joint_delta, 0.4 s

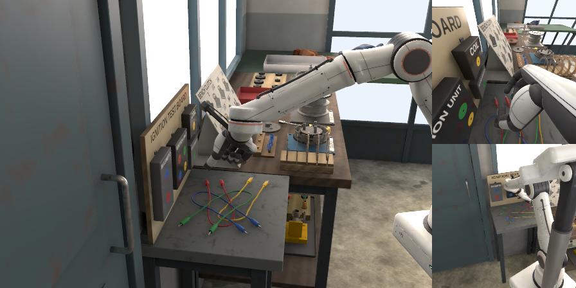R joints 14 28 91 -72 70 131, 680 -328 101, 46 -28 -85, -57 -82 -4, 21, tips 24 37 155, 24 96 157, 8 62 106, -14 57 94, -30 55 85. Torso joints 439. Base. Camera 867 906 724, -14 -90 -41, -99 16 -1

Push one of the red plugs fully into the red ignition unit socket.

R503588436514535588499t500500500i500499500m500500501r500500500l500500500 B500500500
